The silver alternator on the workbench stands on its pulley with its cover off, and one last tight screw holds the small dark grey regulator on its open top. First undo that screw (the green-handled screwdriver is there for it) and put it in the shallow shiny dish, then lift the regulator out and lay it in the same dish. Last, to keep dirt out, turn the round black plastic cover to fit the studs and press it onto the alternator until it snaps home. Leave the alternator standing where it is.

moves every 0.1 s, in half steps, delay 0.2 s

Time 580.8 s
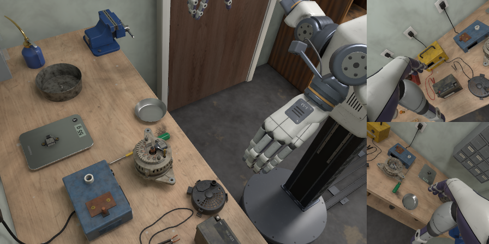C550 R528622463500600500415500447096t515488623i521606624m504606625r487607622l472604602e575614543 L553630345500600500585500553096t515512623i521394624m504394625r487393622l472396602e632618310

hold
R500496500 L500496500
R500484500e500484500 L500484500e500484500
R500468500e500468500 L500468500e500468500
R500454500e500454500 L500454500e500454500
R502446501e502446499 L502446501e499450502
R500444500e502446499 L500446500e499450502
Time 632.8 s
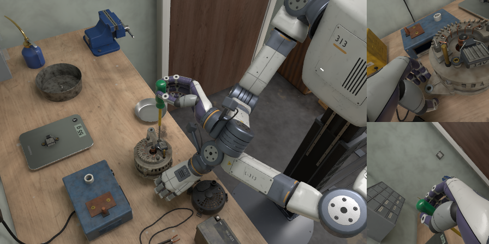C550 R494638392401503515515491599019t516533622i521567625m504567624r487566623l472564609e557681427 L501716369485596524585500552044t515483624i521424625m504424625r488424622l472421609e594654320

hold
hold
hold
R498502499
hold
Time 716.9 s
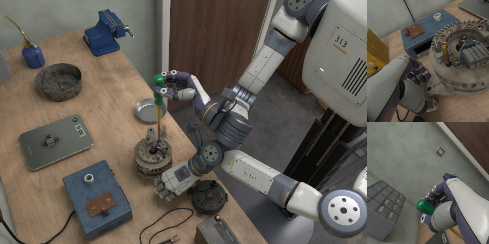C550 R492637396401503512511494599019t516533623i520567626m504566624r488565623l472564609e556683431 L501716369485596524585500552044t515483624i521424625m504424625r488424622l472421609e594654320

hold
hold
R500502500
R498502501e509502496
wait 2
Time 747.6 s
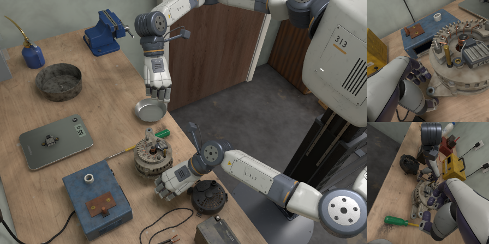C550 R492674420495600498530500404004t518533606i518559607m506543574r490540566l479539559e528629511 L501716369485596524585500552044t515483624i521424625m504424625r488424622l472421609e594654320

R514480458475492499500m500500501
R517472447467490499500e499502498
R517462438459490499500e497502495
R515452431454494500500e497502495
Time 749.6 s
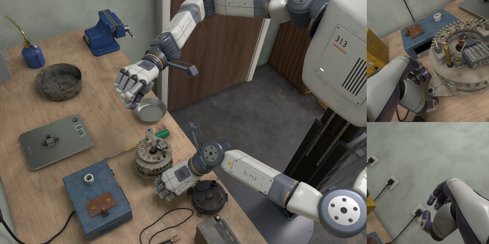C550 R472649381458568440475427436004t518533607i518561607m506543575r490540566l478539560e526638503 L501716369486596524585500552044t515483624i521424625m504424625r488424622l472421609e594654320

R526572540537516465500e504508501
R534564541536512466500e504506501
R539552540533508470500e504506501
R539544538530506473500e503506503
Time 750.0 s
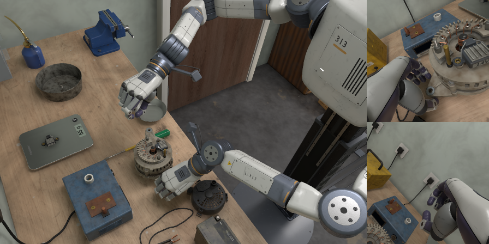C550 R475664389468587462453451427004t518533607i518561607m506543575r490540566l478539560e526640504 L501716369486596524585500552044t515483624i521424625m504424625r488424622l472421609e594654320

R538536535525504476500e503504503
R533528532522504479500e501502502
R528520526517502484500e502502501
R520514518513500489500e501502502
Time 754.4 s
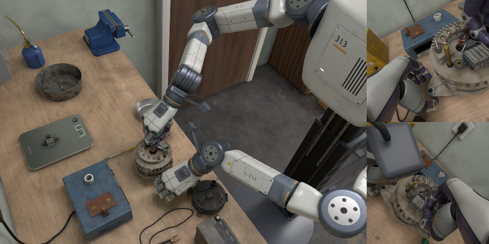C550 R490698395493599493427490432000t517535605i519555608m506544572r490540564l479539558e530654497 L501716369485596524585500552044t515483624i521424625m504424625r488424622l472421609e594654320

Rm500500497l500501498
Rm500500497r500501498l500501498
hold
hold
Rt501503499i501497499m500500499r499501499
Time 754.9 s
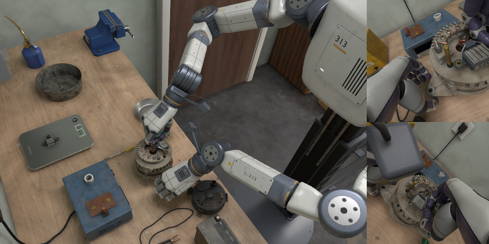C550 R490698395493599493427490432000t517535606i519555608m506544568r490541561l479540554e530654497 L501716369485596524585500552044t515483624i521424625m504424625r488424622l472421609e594654320

R500498500t501504499m500500498r499501498l500500499
R500496500i501496499
R500496500i500496498m500500498r500501498l500501498
R500494500t500503499i500497498
R499494502l501500500
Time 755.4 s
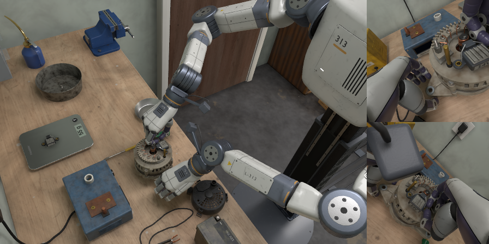C550 R490698395493599493427490432000t518535606i519555608m506544566r490541559l478540554e530654497 L501716369485596524585500552044t515483624i521424625m504424625r488424622l472421609e594654320

Rm500500501r500500501
R500498500
Ri500498499l500500501
hold
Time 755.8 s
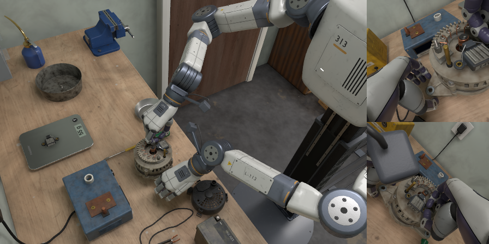C550 R490697395493599493427490432000t518536606i519555608m506544565r490542558l479541553e530654497 L501716369485596524585500552044t515483624i521424625m504424625r488424622l472421609e594654320

hold
R500496500
R500492500i500497499
R500486500
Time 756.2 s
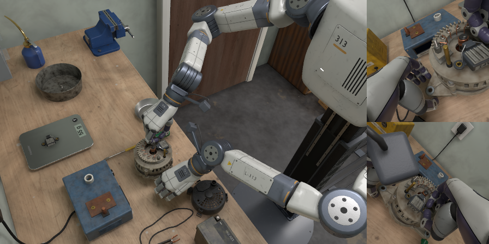C550 R490697395493599493427490432000t517536606i519555608m506544566r490542559l478541554e530654497 L501716369485596524585500552044t515483624i521424625m504424625r488424622l472421609e594654320

R500486500
R500486500
R500490500
hold
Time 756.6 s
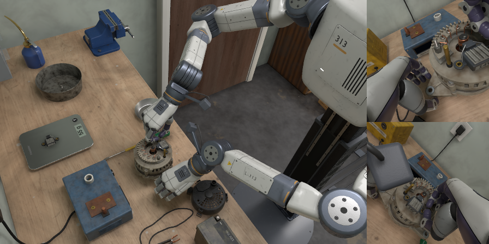C550 R490694395493599493427489432000t518536606i519555608m506544566r490542559l478541554e529653497 L501716369485596524585500552044t515483624i521424625m504424625r488424622l472421609e594654320

R500498500
hold
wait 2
R496494507
R492488521
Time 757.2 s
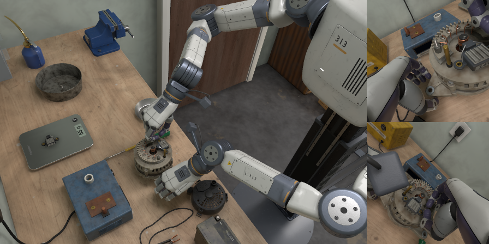C550 R490693395493599493427490432000t518536606i519555608m506544566r490542559l478541554e529653497 L501716369485596524585500552044t515483624i521424625m504424625r488424622l472421609e594654320

R484486541
R477488560
R468498576
R467506582500496500500
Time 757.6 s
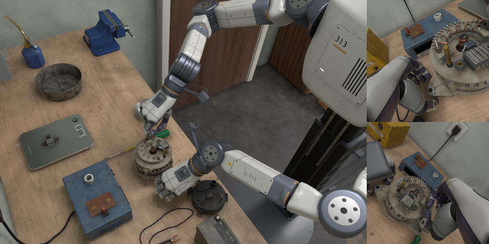C550 R488691402492599493427490432000t518536606i519555608m506544566r490542559l478541554e530648503 L501716369485596524585500552044t515483624i521424625m504424625r488424622l472421609e594654320

R475518576502488501500
R484524564502478501500m500500501r500500501
R496534553502470499500
R502536546501464498500m500500502r500499501l501499501
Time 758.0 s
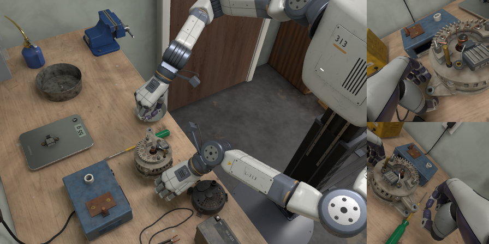C550 R483693416493599493431490429000t518536606i519555608m506544566r490542559l478541554e534641512 L501716369485596524585500552044t515483624i521424625m504424625r488424622l472421609e594654320

R505536541501462498500
R505536541502462499500
R507538541502460499500
R507538541501460498500
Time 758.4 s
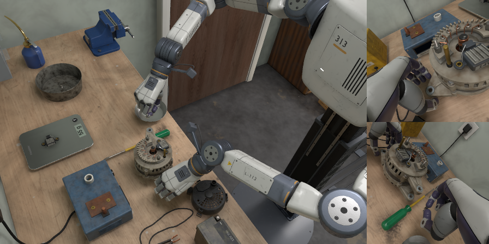C550 R483700425495600492450491414000t518536606i519555608m506544568r490541560l479540555e537635519 L501716369485596524585500552044t515483624i521424625m504424625r488424622l472421609e594654320

R507538543501462498500
R504540545502464501500
R503544551502472501500
R500550558500480500500e509504507
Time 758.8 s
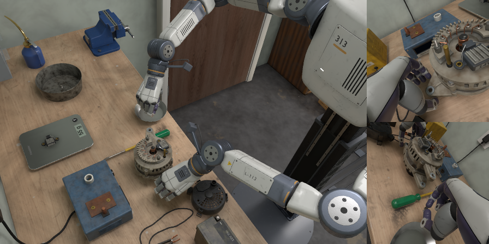C550 R485707433498600493474493404000t518536606i519555608m506544568r490541560l479540555e538634520 L501716369485596524585500552044t515483624i521424625m504424625r488424622l472421609e594654320

R497552562500488500500e507502506
R494552559
R494542544
R497530526
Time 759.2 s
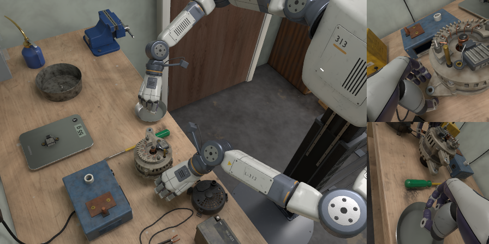C550 R484718446499600493486493401000t518536606i519555608m506544568r490541560l479540555e540635521 L501716369485596524585500552044t515483624i521424625m504424625r488424622l472421609e594654320

R499524512
R501522504
R501522502
R499518502
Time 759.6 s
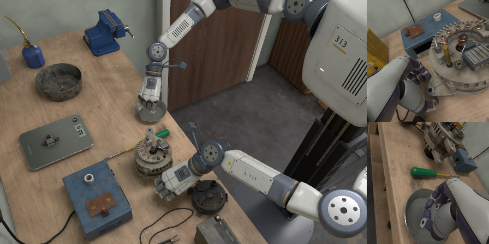C550 R484724450499600493486493401000t518536606i519555608m506544568r490541560l479540555e540638521 L501716369485596524585500552044t515483624i521424625m504424625r488424622l472421609e594654320

R500512500
hold
hold
R500500500
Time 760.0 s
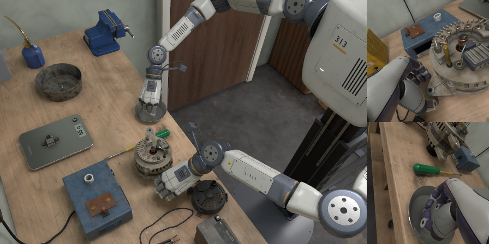C550 R484726450499600493486493401000t518536606i519555608m506544568r490541560l479540555e540639520 L501716369485596524585500552044t515483624i521424625m504424625r488424622l472421609e594654320

hold
Rt500505498i501494497
R500502500t501510495i502490494m500500499
Rt500505497i501495497
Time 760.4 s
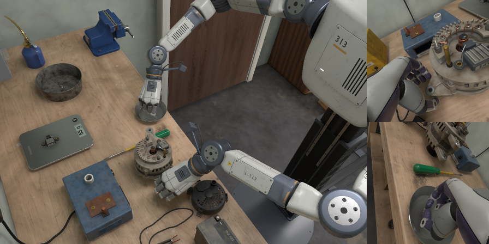C550 R484726450499600493486493401000t517536606i519555608m506544568r490541560l479540555e540639520 L501716369485596524585500552044t515483624i521424625m504424625r488424622l472421609e594654320

Rt501500500i500501500m500500501
Rt500498500i500502500m500500501
Rt500495501i499505500
Rt500494500i499508500m500500501r500500501l500500501
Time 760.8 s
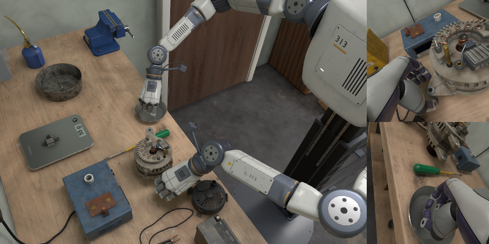C550 R484726450499600493486493401000t518536606i519555608m506544568r490541560l479540555e540639520 L501716369485596524585500552044t515483624i521424625m504424625r488424622l472421609e594654320

Rt500497500i499506500m500500502r500500502l500500502
Rm500500502r500500503l500499504
Rm500500502l501499503
R500496500m500500502r500500502l500500502
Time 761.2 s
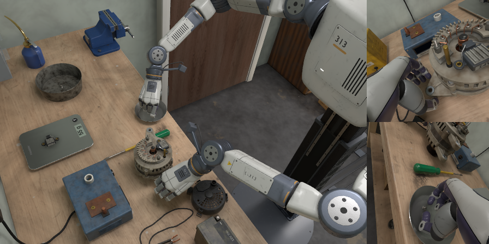C550 R484727450499600493486493401007t518531606i518563608m506544570r490541562l478540556e540639520 L501716369486596524585500552044t515483624i521424625m504424625r488424622l472421609e594654320

R500486500m500500502r500500502l500500501
R498468499t500498500i500502499m500500502l500500501
R499448498m500500502
R501434496t500496500i500504499m500500502r500499501
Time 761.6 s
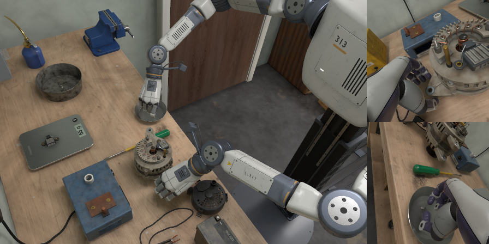C550 R484724450499600493486493401008t518531606i518563608m506544572r490541565l478539559e540638521 L501716369486596524585500552044t515483624i521424625m504424625r488424622l472421609e594654320

R502428492i500503500
R501438490
R500456492
R501476496
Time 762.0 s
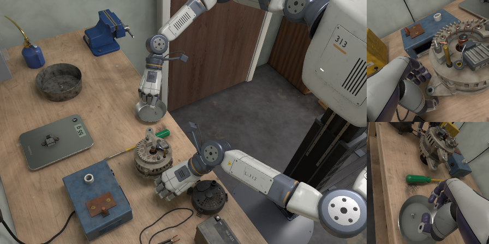C550 R484711449498600493486493401013t518527606i518567607m506544574r490540566l478539559e541630524 L501716369485596524585500552044t515483624i521424625m504424625r488424622l472421609e594654320

hold
hold
hold
Rt499499501i499502502
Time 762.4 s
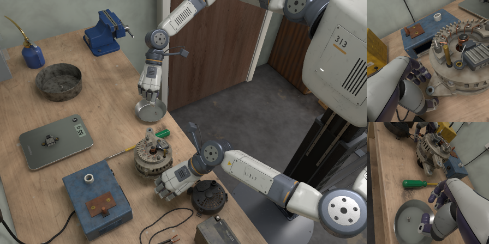C550 R485708448499600493486493401013t518527606i518567607m506544574r490540566l478539559e541628525 L501716369486596524585500552044t515483624i521424625m504424625r488424622l472421609e594654320

Rt500493509i498509511
Rt500480517i497523517
Rt499469516i498530513
Rt500469507i500524505
Rt498481500i501515499
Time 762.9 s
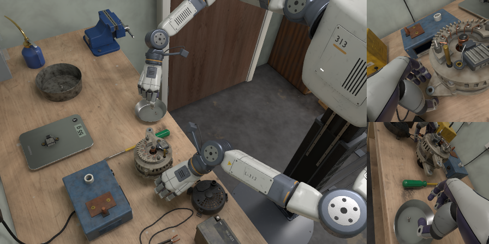C550 R484708448499600493486493401044t518508623i514591625m506544574r490540566l478539559e541628525 L501716369485596524585500552044t515483624i521424625m504424625r488424622l472421609e594654320

Rt498491499
hold
hold
R501490496t500503501i500497501
R502478492t500510502i500495502
